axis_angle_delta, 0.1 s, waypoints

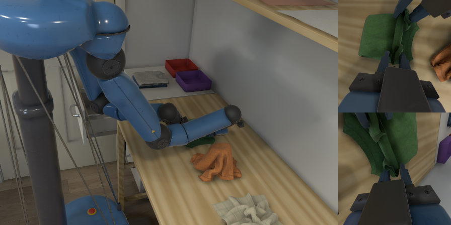R 596 -83 826, 7 63 -77, 16 76 63, 30. L 477 -72 826, 59 25 -77, -3 -95 -32, 30. Base. Camera -169 -1077 1665, 41 75 -52, 90 -44 7

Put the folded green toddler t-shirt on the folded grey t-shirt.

right position: -0.1 -0.9 0.8; rotation: 0.87 -0.24 -0.42 0.1; gripper: 3.3
left position: -0.1 -0.8 0.9; rotation: -0.27 0.86 0.43 0.5; gripper: 3.3
base: 0.0 0.0 0.0
